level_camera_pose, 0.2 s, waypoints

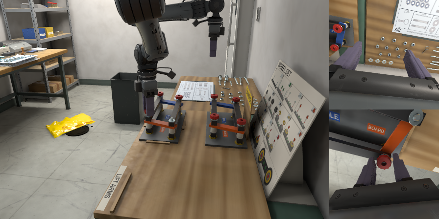R -62 367 885, 0 100 0, 29 0 -96, 39. L 227 217 1239, 0 100 0, 19 0 98, 94. Base. Camera 1267, 0 38 92, 100 1 0
R484592471500600500529500404039 L557554560500600500519500598094 B500500500

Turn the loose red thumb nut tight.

R484592471500600500552500415021
